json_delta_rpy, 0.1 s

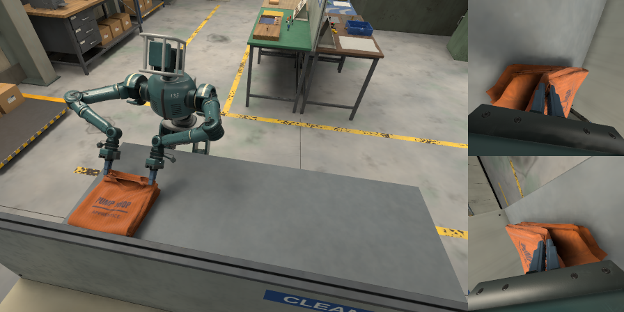R 511 -187 905, 71 1 -70, -70 0 -71, 5. L 512 64 905, 71 -1 -70, 70 -2 71, 7. Base. Camera 1221 631 1906, -70 -15 -70, -23 97 3

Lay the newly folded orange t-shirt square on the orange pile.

{"right": {"position": {"x": 0.4, "y": -0.1, "z": -2.8}, "rotation": {"roll": 0.1, "pitch": -0.3, "yaw": 0.0}, "grip": 0.00}, "left": {"position": {"x": -0.3, "y": -0.2, "z": -2.5}, "rotation": {"roll": 0.0, "pitch": -0.6, "yaw": -0.1}, "grip": 0.05}}
